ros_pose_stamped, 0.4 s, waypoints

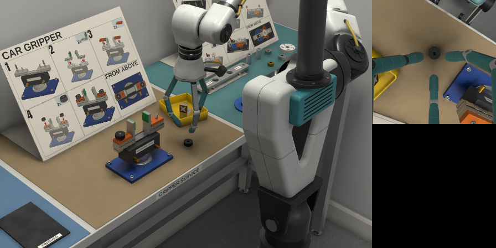R 372 -55 69, -1 0 -100, 0 100 0, 37, tips 0 -25 200, 22 13 199, -21 12 200. Camera -554 968 976, 56 -62 -55, -73 -69 2
pose: {position: {x: 0.3722, y: -0.0551, z: 0.0694}, orientation: {x: 0.001, y: -1.000, z: -0.001, w: 0.004}}
gripper: {position: 0.0370}
thumb: {thumb_x: 0.0000, thumb_y: -0.0248, thumb_z: 0.1996}
index: {index_x: 0.0220, index_y: 0.0126, index_z: 0.1993}
middle: {middle_x: -0.0215, middle_y: 0.0121, middle_z: 0.1999}

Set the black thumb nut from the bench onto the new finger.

pose: {position: {x: 0.3711, y: -0.0538, z: 0.0136}, orientation: {x: 0.004, y: -1.000, z: -0.001, w: 0.000}}
gripper: {position: 0.0368}
index: {index_x: 0.0226, index_y: 0.0131, index_z: 0.1992}
middle: {middle_x: -0.0214, middle_y: 0.0120, middle_z: 0.1999}
